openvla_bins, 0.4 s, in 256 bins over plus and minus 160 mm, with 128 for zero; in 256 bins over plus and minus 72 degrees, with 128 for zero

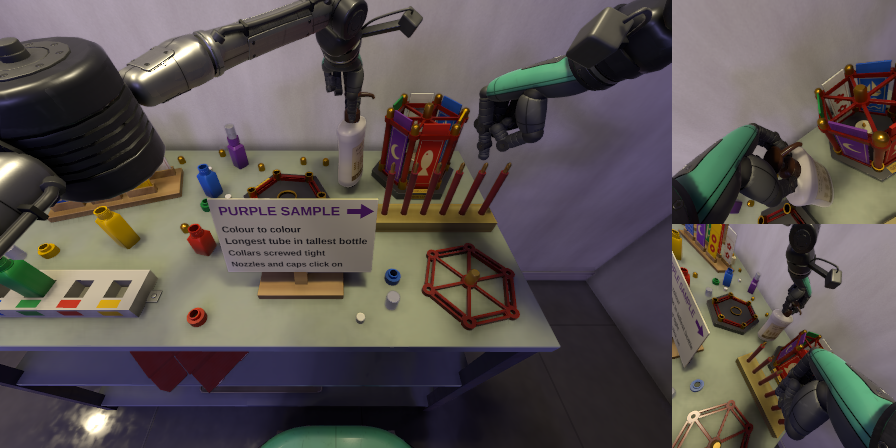R 221 -105 395, 2 67 74, -49 -64 59, 0, tips 21 44 80, 17 48 125, 6 43 74, -10 40 66, -22 39 60. L 34 -239 572, 5 66 75, -5 75 -66, 24, tips 16 -28 124, 24 -67 125, 7 -67 125, -10 -42 56, -22 -42 51. Base. Head 0 40. Camera 1278, 0 -66 -75

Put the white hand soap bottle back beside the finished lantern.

128 128 128 128 128 128 0 128 128 128 128 128 128 128 128 128 128 128 128 128 128 128 142 136 140 127 124 123 25 128 128 128 128 128 128 128 128 128 128 128 128 128 128 128 128 128 128 128 128
